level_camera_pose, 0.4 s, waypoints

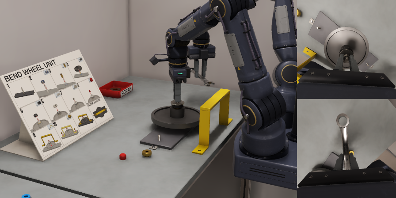R 211 528 1829, 0 100 1, 97 0 25, 19. L 102 545 1587, 0 100 0, -11 0 99, 18. Base. Camera 1527, 0 33 94, 100 1 0
R553632707500600501597500525019 L525636647500600500489500599018 B500500500

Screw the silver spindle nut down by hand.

R553632707500600501597500525010 L525636646500600499570500572009
